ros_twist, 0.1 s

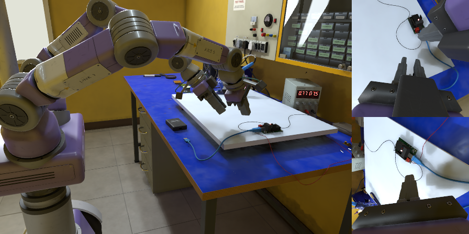R 685 -152 128, 51 21 -84, -65 -55 -53, 0. L 628 -86 123, 60 -29 -75, -53 -84 -10, 21. Camera 198 -883 419, 29 89 -35, 95 -31 0

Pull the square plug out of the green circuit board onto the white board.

right_twist: {linear: {x: 0.168, y: -0.072, z: -0.008}, angular: {x: 0.00, y: -0.44, z: 0.36}}
right_gripper: {position: 0.000}
left_twist: {linear: {x: 0.104, y: -0.171, z: -0.018}, angular: {x: -0.18, y: -0.18, z: 0.65}}
left_gripper: {position: 0.021}
